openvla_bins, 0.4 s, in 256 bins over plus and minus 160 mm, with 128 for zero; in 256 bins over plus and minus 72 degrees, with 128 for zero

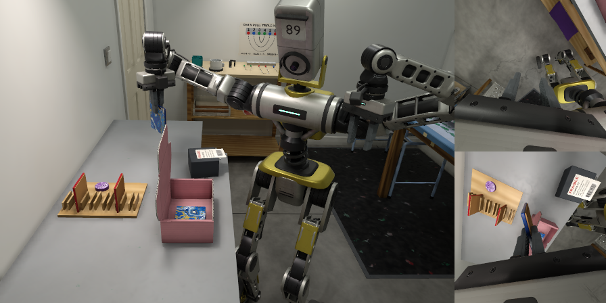R -226 -138 1113, -4 89 44, 78 -25 58, 7. L 339 -25 881, -4 89 45, -56 -39 73, 40. Base. Camera 698, 4 -89 -45

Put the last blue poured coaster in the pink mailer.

198 152 120 126 86 108 1 128 128 128 128 128 128 92 128 128 128
